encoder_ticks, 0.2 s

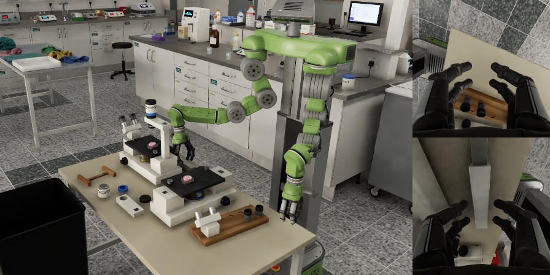R joints 36 -28 77 47 144 132 -84, 383 -357 45, -1 26 -97, -100 -1 1, 46, tips 19 -31 147, 18 31 147, -18 31 147, -18 -31 147. L joints 30 -22 69 64 123 145 -67, 412 389 107, 0 0 -100, 94 35 0, 34, tips 18 25 147, 18 -25 146, -18 -25 147, -18 25 147. Torso joints 660. Base. Camera 1471 1190 976, -57 -72 -39, -79 62 2
2463,1730,2919,2582,3683,3555,1097,46,19,-31,147,18,31,147,-18,31,147,-18,-31,147,2389,1799,2833,2776,3442,3692,1287,34,18,25,147,18,-25,146,-18,-25,147,-18,25,147,660,0,0,2048

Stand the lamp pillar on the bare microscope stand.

2462,1750,2866,2587,3715,3503,1126,45,19,-31,147,18,31,147,-18,31,147,-18,-31,147,2389,1799,2833,2776,3442,3692,1288,34,18,24,147,18,-25,146,-18,-24,147,-18,24,147,660,0,0,2048
